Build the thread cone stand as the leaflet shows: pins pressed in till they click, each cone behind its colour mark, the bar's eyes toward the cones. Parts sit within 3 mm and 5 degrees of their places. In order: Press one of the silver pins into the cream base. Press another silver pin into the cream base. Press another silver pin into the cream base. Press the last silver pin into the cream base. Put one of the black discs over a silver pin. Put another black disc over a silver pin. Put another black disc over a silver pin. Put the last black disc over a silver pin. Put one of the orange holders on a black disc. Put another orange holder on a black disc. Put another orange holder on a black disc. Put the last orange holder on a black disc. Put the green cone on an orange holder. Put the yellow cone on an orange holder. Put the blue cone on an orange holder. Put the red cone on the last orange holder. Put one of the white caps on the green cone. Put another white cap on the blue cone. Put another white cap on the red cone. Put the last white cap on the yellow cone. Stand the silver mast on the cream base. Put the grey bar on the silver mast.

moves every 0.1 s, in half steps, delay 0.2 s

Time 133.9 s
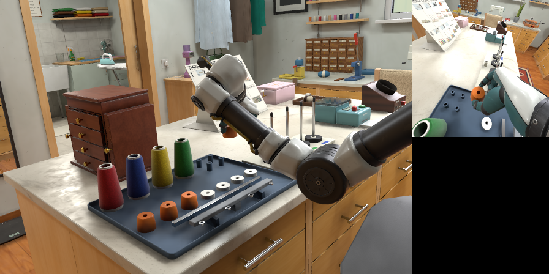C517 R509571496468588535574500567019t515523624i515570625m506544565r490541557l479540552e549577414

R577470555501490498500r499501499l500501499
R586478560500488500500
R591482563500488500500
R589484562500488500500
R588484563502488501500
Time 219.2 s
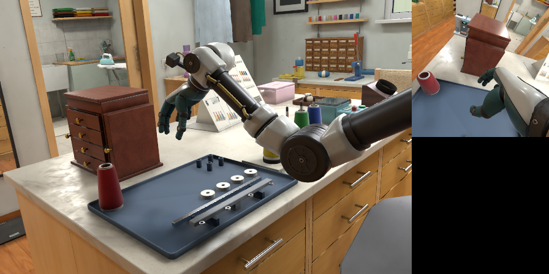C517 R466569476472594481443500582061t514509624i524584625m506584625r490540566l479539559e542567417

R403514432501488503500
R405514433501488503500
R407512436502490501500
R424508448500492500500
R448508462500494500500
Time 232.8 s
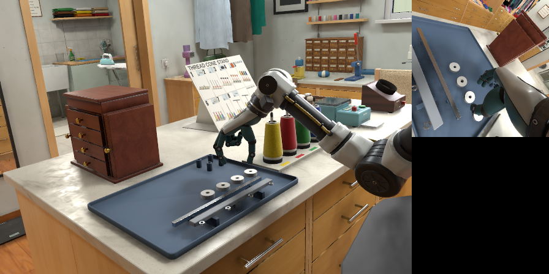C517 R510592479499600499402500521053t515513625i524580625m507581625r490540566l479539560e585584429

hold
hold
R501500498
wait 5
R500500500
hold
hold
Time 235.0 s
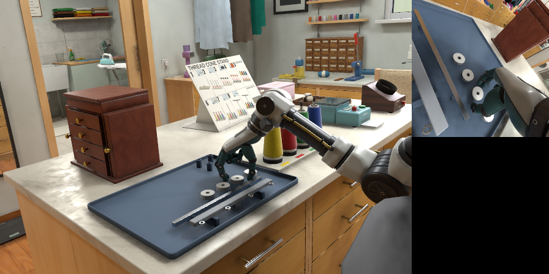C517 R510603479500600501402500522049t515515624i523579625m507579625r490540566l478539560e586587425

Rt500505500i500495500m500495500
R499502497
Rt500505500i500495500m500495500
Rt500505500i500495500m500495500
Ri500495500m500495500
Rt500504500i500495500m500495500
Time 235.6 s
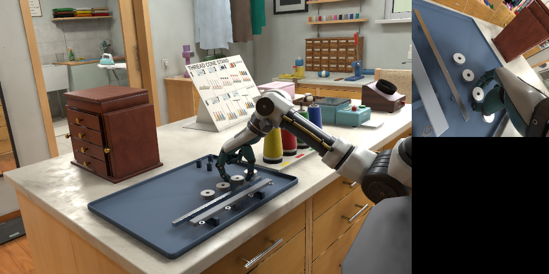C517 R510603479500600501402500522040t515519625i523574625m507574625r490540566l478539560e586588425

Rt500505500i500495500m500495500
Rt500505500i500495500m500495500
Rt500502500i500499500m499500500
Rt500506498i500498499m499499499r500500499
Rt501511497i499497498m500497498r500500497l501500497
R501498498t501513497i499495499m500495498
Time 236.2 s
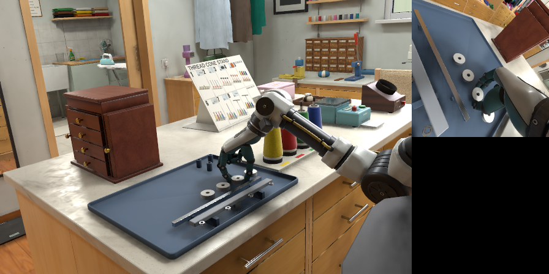C517 R510603479500600501402500522032t515522625i524568626m506568626r490540566l478539560e586587425

R501476498t501511498i499494499r500500497
R501448498m500494498r500500497l501500497
R499420497
R499402497r500500497
R500392500m500495499r500500497l500500498
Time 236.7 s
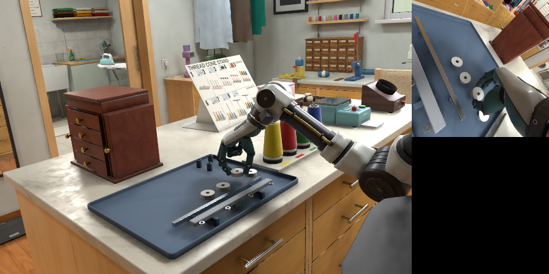C517 R510596479500600501402500522030t515524624i523569625m506568625r490540562l479539556e585586426

R503392502
R513402510498502499500
R523412520500506500500t500511498r500501498l500501498
R537432536500510500500
R551450548500512500500
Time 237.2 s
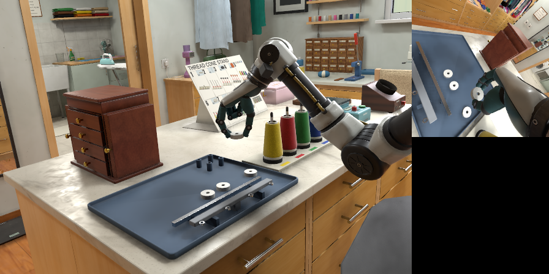C517 R512570481500600501403500523030t515524624i523568625m506568625r490540559l479539553e580576436

R564472561498516499500r499501499l500501499
R572486570500518500500
R577496575500518500500
R577496575500518500500r500502499l500501500
R577496575502520501500
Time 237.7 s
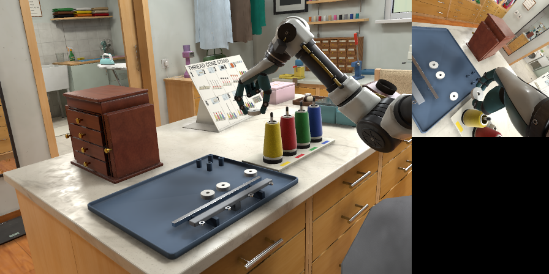C517 R527561496501600501406500535030t515524624i523568625m506568625r490541556l478541551e592565447

R577498575502520501500
R577498575500520500500
R577498575500520500500
R577498575501518498500
R575498574503518499500
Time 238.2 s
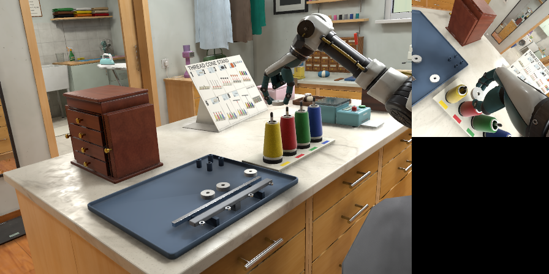C517 R547560516501600500414501551030t515524624i523568625m506568625r490543556l478542551e610554452

R571502572502518501500
R563508563500516500500
R545512545501512498500
R527514525503508499500
R511512509
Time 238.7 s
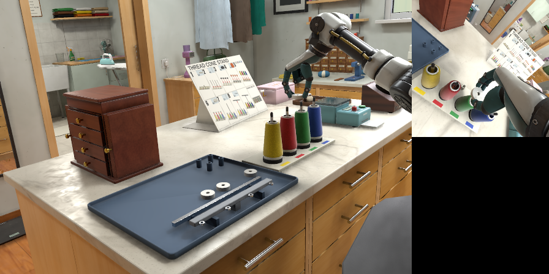C517 R565560535500600500423500563030t515524624i523568625m506568625r490543556l478542551e613547454

hold
hold
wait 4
R499502495
R499504495
R500508496
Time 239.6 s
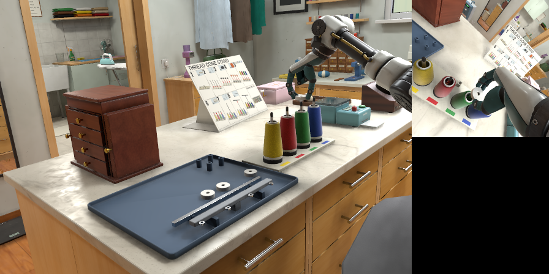C517 R567562537500600501424500565030t515524624i523568625m506568625r490543556l478542551e613547454

R499510497
R499510497
R498512496
R499520497
R499528497
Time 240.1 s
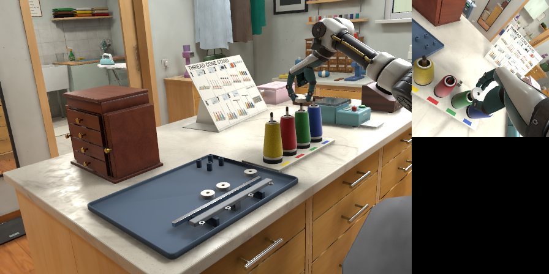C517 R567564537500600501424500565030t515524624i523568625m506568625r490543556l478542551e614547454

R499530497
R499528497
R499518497
hold
hold
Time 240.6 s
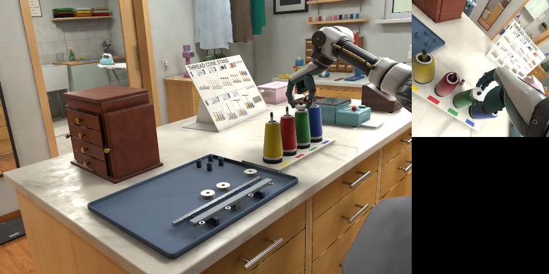C517 R567570537500600501424500565030t515524624i523568625m506568625r490543556l478542551e616549453

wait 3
Rt502510498m500495498
hold
hold
R499500497t500505499i500497499m500498499
R499498497t499500500i500500501m500500501
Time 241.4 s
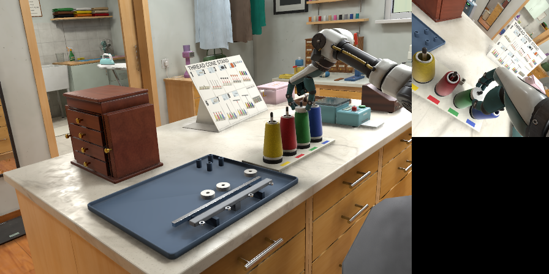C517 R567571537500600501424500565030t516524624i523568625m507568625r490543556l478542551e616549452

Rt499498500i500502500m500502500
R498496496t499496500i500504500m500504500
R495478492t500491499i500510499m500511499r500499502l500499501
R489458484500498500500t500492500m500510500r500497503l500500503
R471454467500494500500t500496500i500506500m500506500r500498506l500499504
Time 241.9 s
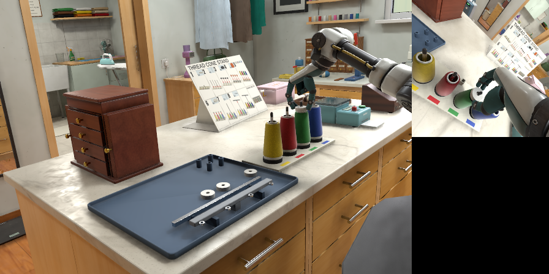C517 R567570537500600501424500565034t515521624i524570626m507570625r490543556l478542551e616549453

R451466448500488500500r500499504l501497504
R434490431498484499500l501498505
R424512420498482499500r500501504
R418524415500482500500
R420526416500482500500r500500502l500500502
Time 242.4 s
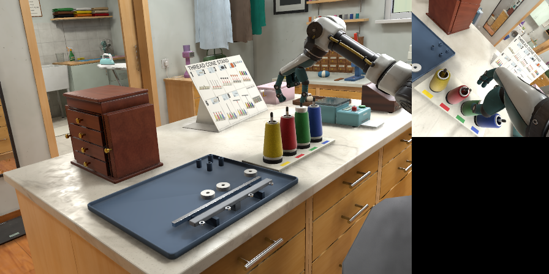C517 R556562525501600500419500558050t515515624i524579625m507579625r490540562l479539557e615550453

R420528416497482501500r500500502
R420530416497482501500r500499501
R420532416500482500500
R424536420500482500500
R435544434500486500500
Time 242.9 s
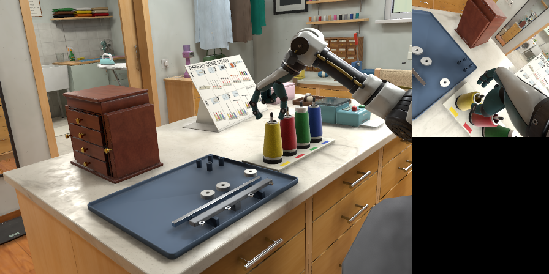C517 R535569504501600500410500544050t515515624i524579625m507579625r490540566l478539560e608561448

R452552451500490500500
R466566464500492500500
R477576472499494502500
R485574482
R493560491500498500500
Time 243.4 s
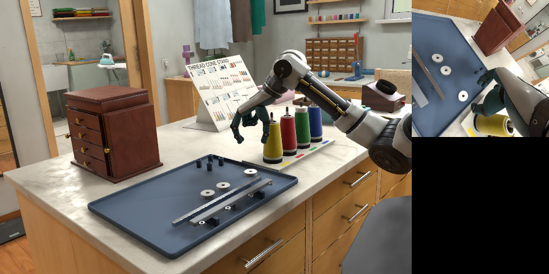C517 R521583490501600500406500535050t515515624i524579625m507579625r490540566l478539560e596575439

R498536496
hold
hold
hold
hold
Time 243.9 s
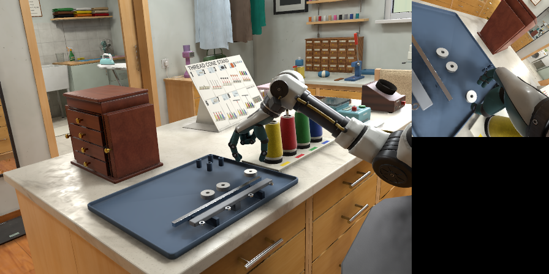C517 R520593489500600500406500533050t515515624i524579625m507579625r490540566l478539560e596581434

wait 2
R501516498
R500532500
R500544500
R501540498
R499532497
R499520497
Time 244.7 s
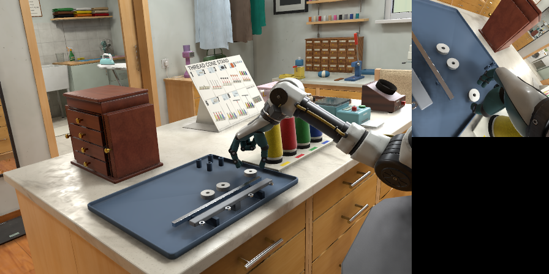C517 R520599489500600500406500533050t515515624i524579625m507579625r490540566l478539560e596582433

R499512497
hold
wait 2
Rt500505500i500495500m500495500
R499502497
Rt500505500i500495500m500495500
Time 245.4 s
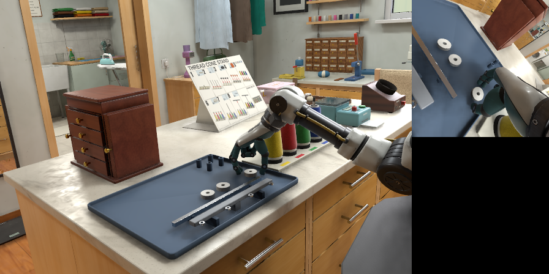C517 R520603489500600500406500533050t515515624i524579625m507579625r490540566l478539560e597584431

Rt500504500i500495500m500495500
R501502498t500504500i500495500m500495500
Rt500504500i500495500m500495500
Rt500504500i500495500m500495500
Rt500499500i500495500m499500500
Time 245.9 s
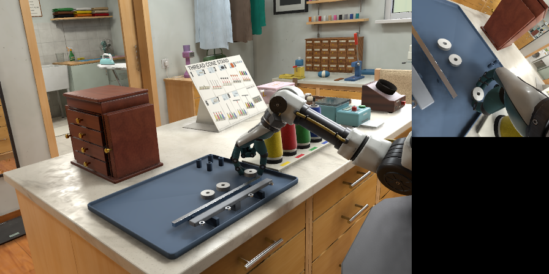C517 R520603489500600500406500533035t515521624i524571625m507571625r490540566l478539560e597584431

Ri500497500m500501500
Rt500505499m500498499
Rt501512498i499498499m500495499r500500498l501500498
R498496499t501513498i499497499r500500497
R498474499t501509498l501501497
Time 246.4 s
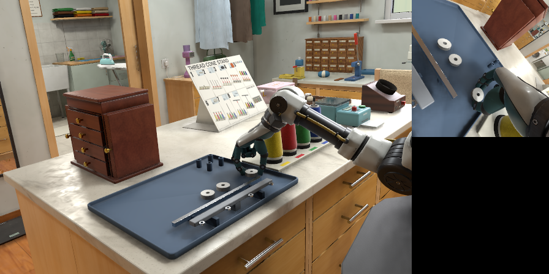C517 R520603489500600500406500533032t515521625i524567626m506569625r490540566l478539560e597584431

R499446497r500500497l501500497
R499416497r500500497
R499398497l500500498
R500388500i500495499r500500497l500500498
R505390503m500495498l500500498
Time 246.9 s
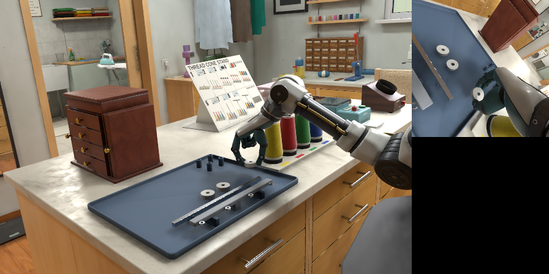C517 R520596489500600500406500533030t515524624i523568626m506569626r490540562l479539556e596581434

R515398514500504500500r500501497l500501498
R527412525500508500500t501509499l500501498
R546436543500514500500
R562456560500518500500r499501499l500501499
R574476571500522500500t500510498l500501499
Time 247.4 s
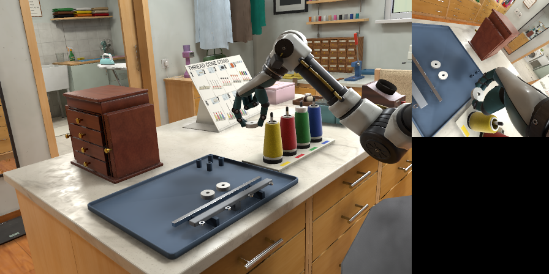C517 R523567492500600500407500536030t515523624i524567626m506568625r490541558l479540553e593569444

R577490575500522500500r499501499
R579496579500522500500r500501499l500501499
R579498579500522500500r500502499
R579498579502524501500t501511497m500495498
R579498579502524501500i499495498m500494498
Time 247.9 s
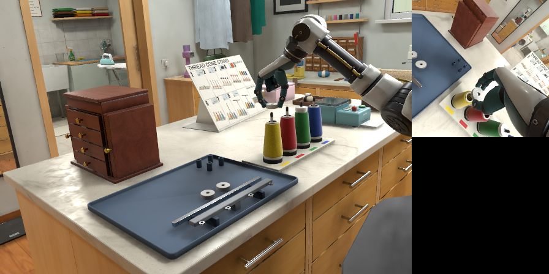C517 R539561508500600500414500550030t515523624i524567626m506568625r490542556l478541551e608557451

R579498579500524500500
R579498579501522498500t501511498
R577498578503522499500
R577498575503522499500
R575502574501522498500
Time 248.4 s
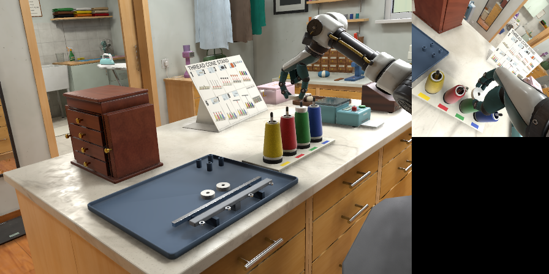C517 R562560532500600499427500569029t515524624i524567625m507568625r490543556l478542551e614548453

R565508566501520498500
R547514546501516498500
R527516525
R511512509
R502506501503502499500
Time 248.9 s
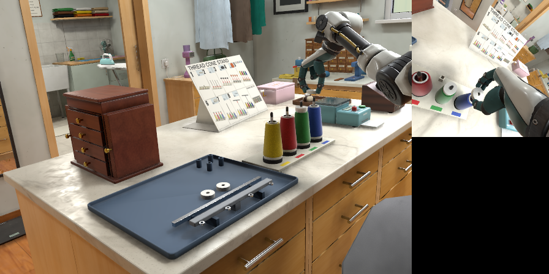C517 R580561549499600499441500580029t515524624i524567625m507568625r490543556l478542551e605541457

hold
hold
hold
hold
hold
hold
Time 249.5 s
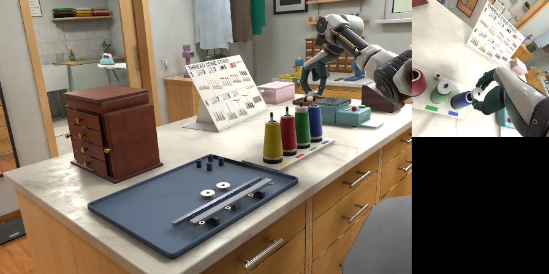C517 R581562551500600500442500582029t515524624i524567625m507568625r490543556l478542551e604540457

R500500496
hold
R499500495
R499500495
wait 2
R500502496
R499506495
R499508495
R499510495
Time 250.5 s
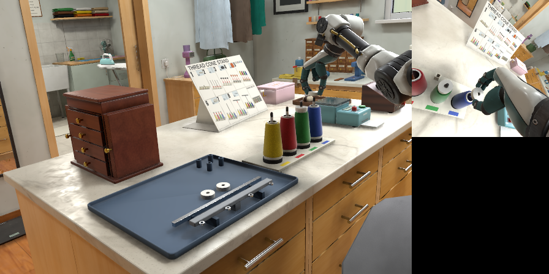C517 R582562551500600500442500582029t515524624i524567625m507568625r490543556l478542551e605541457

R500512496
R500514496
R500520496
R500526496
R500530496
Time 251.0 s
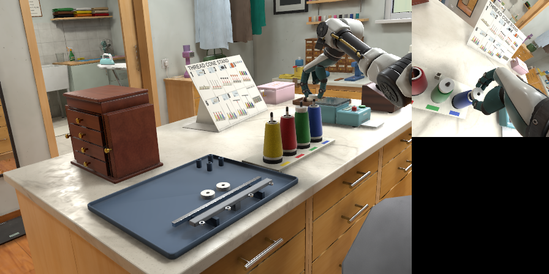C517 R581565551500600500442500581029t515524624i524567625m507568625r490543556l478542551e606542456

R500528496
R499518497
hold
hold
hold
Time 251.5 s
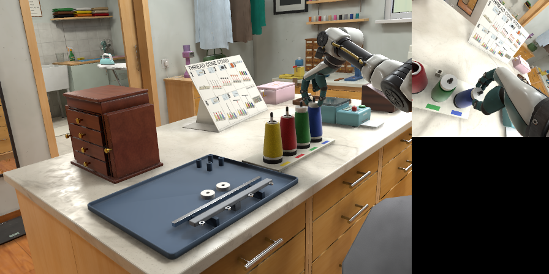C517 R582571551500600500442500582029t515524624i524567625m507568625r490543556l478542551e608545455

hold
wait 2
Rt501506499i500498500m500497499
R499498495t501500500i500499500m500499500
Rt500498500i500502500m500502500
R500496496t500496500i500504500m500504500
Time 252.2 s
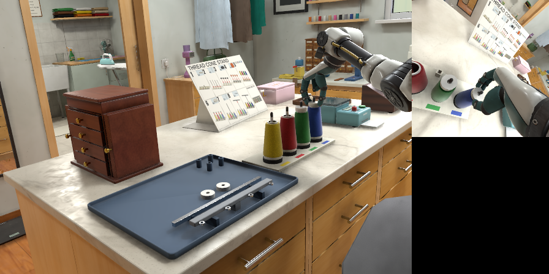C517 R581571551500600500442500582030t515523624i524568625m507568625r490543556l478542551e608545455

R495478492500498500500t500491500i500510500m500510500r500499502l500499501
R489458487t500493500m500509500r500496504l501497503
R476452474500494500500m500506500r500499505l500499504
R463462457500492500500t500499500r500499503l501499503
R445482440500488500500r500501505l501499506
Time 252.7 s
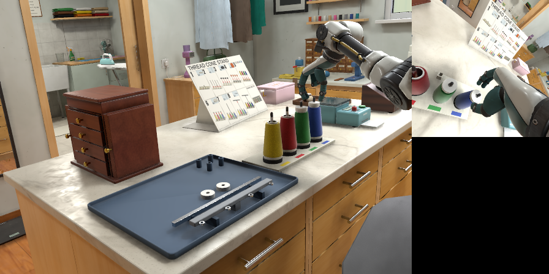C517 R580565549500600500441500581048t515515624i524577625m507578625r490541558l478540553e608544456

R431502424500486500500
R423516418498484499500
R420520416498482499500r500500502
R419522417497482501500
R422524419499482502500r500499501
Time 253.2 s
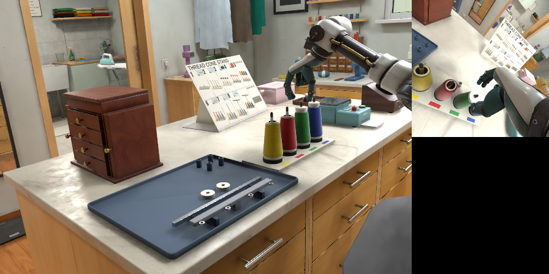C517 R566563535501600501433500574049t515515624i524578625m507579625r490541564l479539559e616549453

R422524419499482502500r500499501
R422522419499484502500
R421522421497484501500
R421522421498484499500
R423522422500482500500
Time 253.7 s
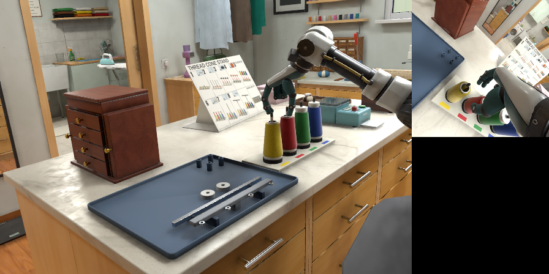C517 R544569512500600500422500562049t515515624i524578625m507579625r490540566l479539559e615558449

R422522419500482500500
R424522420500484500500
R422522419500484500500
R424522420500484500500
R424522420500482500500
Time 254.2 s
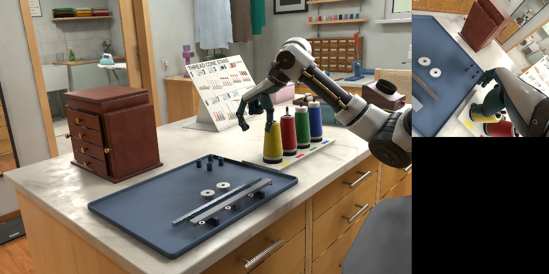C517 R526574494500600500414500551049t515515624i524578625m507579625r490540566l479539559e597573442

R425528423500482500500
R430538426500484500500
R441550438498488499500
R457558454500492500500
R477558472500494500500
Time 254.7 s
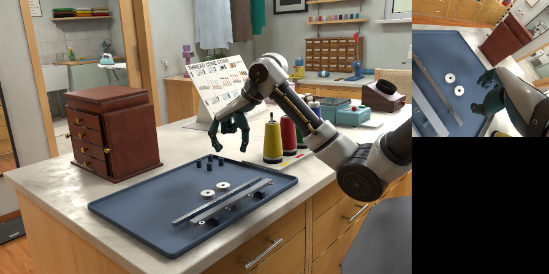C517 R505582473500600500407500536049t515515624i524578625m507579625r490540566l479539559e574583426

R490552485
R499530495
R499512497
hold
hold
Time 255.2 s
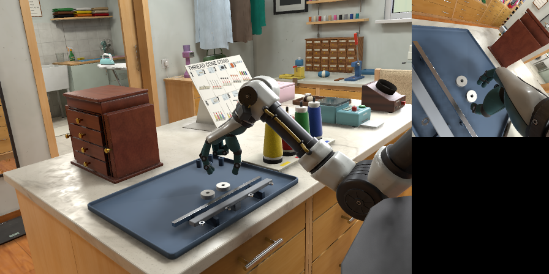C517 R500593468500600500406501533049t515515624i524578625m507579625r490540566l479539559e570589416

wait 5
R501500498
hold
hold
hold
R500524500
R499548502502500501500
R500554500
R500542500
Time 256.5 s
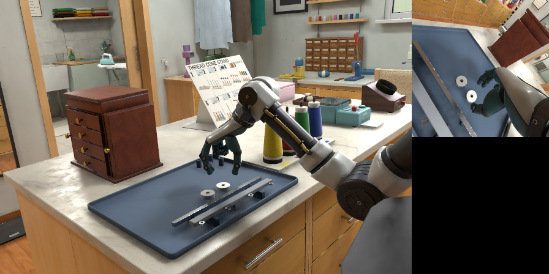C517 R500594469500600500406500533049t515515624i524578625m507579625r490540566l479539559e571589415

R501524498
R499510497
hold
hold
hold
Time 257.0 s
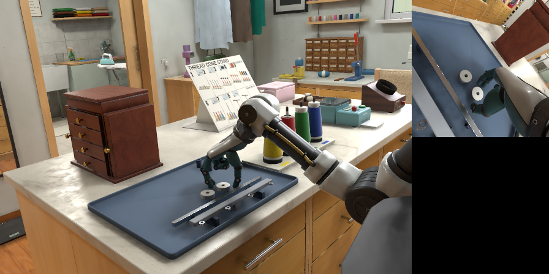C517 R500603469500600500406500533049t515515624i524578625m507579625r490540566l479539559e573591413

Rt500505500i500495500m500495500
R501502498
Rt500505500i500495500m500495500
Rt500504500i500495500m500495500
R499502497t500504500i500495500m500495500
Rt500504500i500495500m500495500
Rt500505500i500495500m500495500
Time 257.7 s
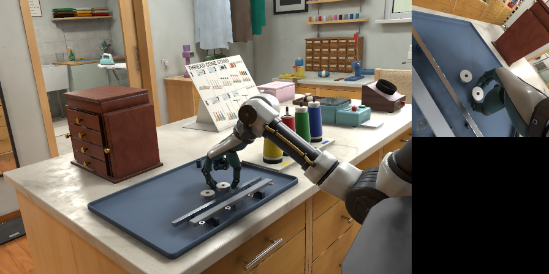C517 R500603469500600500406500533038t515520624i524572625m507573625r490540566l479539559e573591413

Rt500505500i500495500m500495500
Rt500501500i499500500m499500500
Rt500506498i499499499m500499499r500500499
Rt501511498i499497499m500497499r500500497l500501498
R499498497t501513497i499494498m500495498l501500497
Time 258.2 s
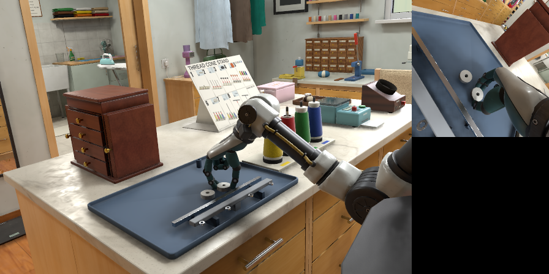C517 R500603469500600500406500533031t515521625i524567626m506568626r490540566l479539559e573591413

R499476497r500500497l501500497
R501448498i499493499m500494498r500500497l501500497
R505426503r500500497
R509418508r500500497l500500498
R523422520r500500497l500500498
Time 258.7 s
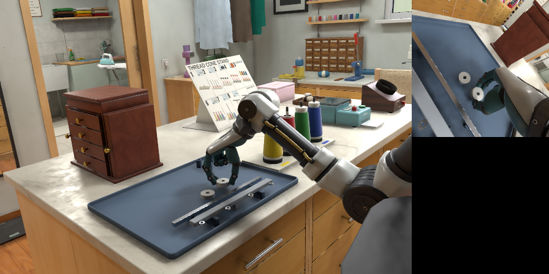C517 R500599469500600500406500533030t515523624i523568625m506568625r490540562l479539556e572590414

R536434533
R552442549r500501498l500501498
R562444560
R570450567
R571452569t500511498r500501499l500501499
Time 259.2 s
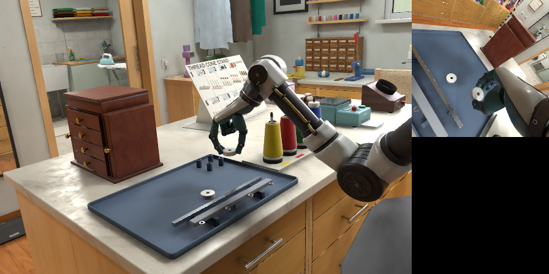C517 R507580476500600501406500533030t515523624i523568626m507568625r490540558l479540553e576582428

R571454569
R572454570
R571456569r499501499l500501499
R571454569
R570454571
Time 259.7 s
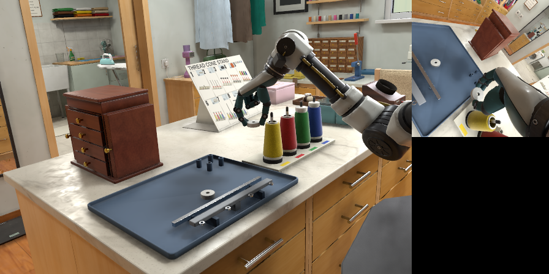C517 R525568495500600500406500533030t514523624i523567626m507568625r490542557l478541551e596567445

R571456569
R569464568
R566474565
R555496553
R539518537
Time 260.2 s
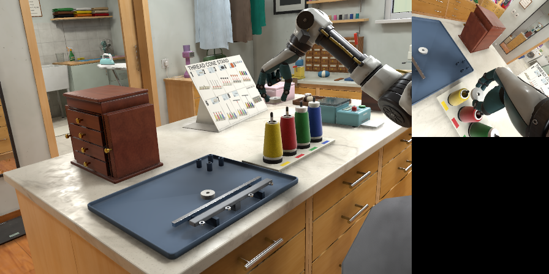C517 R544556513500600500406500533030t514523624i523567626m507568625r490542556l478542551e607552453

R523538520
R513542510
R503530502
hold
Rt502512498r500501499
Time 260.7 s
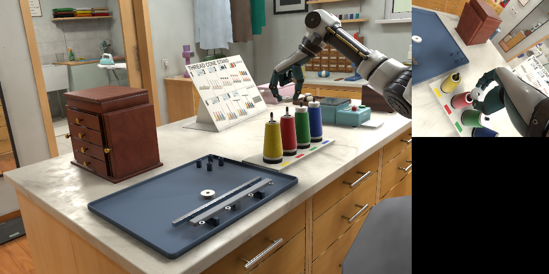C517 R553561523500600500406500533030t514523624i523567626m507568625r490542556l478542551e610549454

hold
hold
hold
hold
R498502496
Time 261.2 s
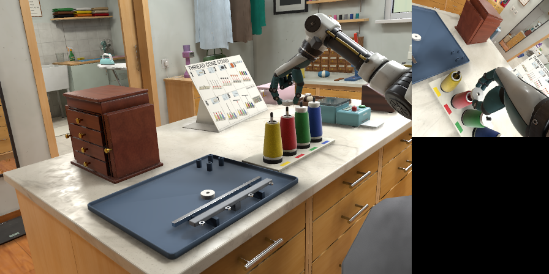C517 R553562523500600500406500533030t515523624i523567626m507568625r490543556l478542551e610549454

R498506496
R498508496
R499510497
R499510497
R499512497
R499520497
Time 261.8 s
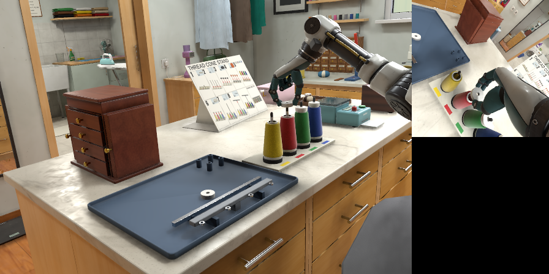C517 R553564523500600500406500533030t515523624i523567626m507568625r490543556l478542551e611550453

R499528497
R501530498
R501528498
R499518497
hold
